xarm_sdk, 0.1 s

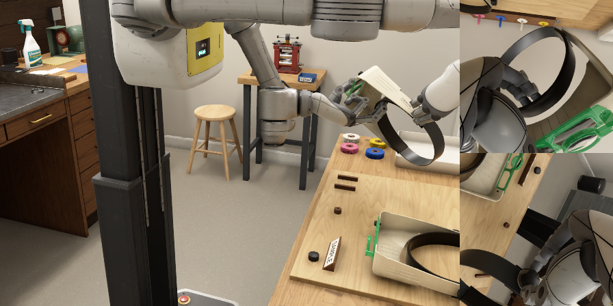R 628 1 1149, -33 75 -57, -60 -63 -49, 10, tips 15 31 134, 17 68 136, 7 48 73, -11 43 64. L 504 111 1151, 65 61 46, -73 34 59, 66, tips 12 -9 134, 26 -90 135, 7 -93 135, -11 -47 60. Base. Camera 571 -1009 1466, -33 85 -40, 93 36 0
right.set_servo_cartesian([627.9, 1.1, 1148.6, -139.3, 41.8, -13.8])
right.set_gripper_position(84)
right.move_thumb(15.4, 31.3, 134.2)
right.move_index(16.7, 67.9, 136.2)
right.move_middle(6.6, 47.5, 73.5)
right.move_ring(-10.7, 43.5, 64.4)
left.set_servo_cartesian([503.8, 111.3, 1151.0, 52.3, 41.8, 105.7])
left.set_gripper_position(543)
left.move_thumb(11.7, -8.9, 134.0)
left.move_index(25.9, -90.0, 135.3)
left.move_middle(6.8, -92.7, 135.4)
left.move_ring(-10.7, -47.0, 60.3)
base.move(0.0, 0.0, 0.0)

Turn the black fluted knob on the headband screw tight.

right.set_servo_cartesian([626.0, 0.9, 1148.6, -139.8, 42.8, -14.8])
right.set_gripper_position(102)
right.move_thumb(14.4, 29.2, 134.2)
right.move_index(15.7, 69.9, 136.2)
right.move_ring(-10.7, 43.5, 64.5)
left.set_servo_cartesian([502.9, 110.4, 1152.0, 52.2, 41.7, 105.6])
left.set_gripper_position(422)
left.move_thumb(17.8, -56.0, 123.0)
left.move_index(23.4, -65.0, 131.3)
left.move_middle(6.0, -68.8, 130.1)
